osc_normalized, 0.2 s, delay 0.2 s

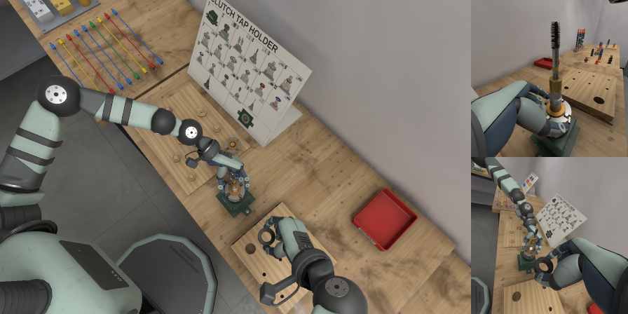R 403 -253 269, -25 37 -90, 83 56 0, 17, tips 13 19 104, 13 60 105, 5 38 53, -8 37 47. L 474 -102 98, -48 -53 -70, -73 68 0, 35, tips 13 -7 104, 12 -72 106, 6 -37 54, -9 -35 48. Base. Camera 325 -253 847, 28 26 -93, 63 -77 -3

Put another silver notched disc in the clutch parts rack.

[0.000, 0.000, 0.000, 0.000, 0.000, 0.000, 0.96, 0.000, 0.000, 0.000, 0.000, 0.000, 0.000, 0.000, 0.000, 0.000, 0.000, 0.000, 0.000, 0.000, 0.001, 0.096, 0.000, 0.000, 0.000, 0.50, 0.000, 0.000, 0.000, 0.000, 0.000, 0.000, 0.000, 0.000, 0.000, 0.000, 0.000, 0.000, 0.000, 0.000, 0.000]
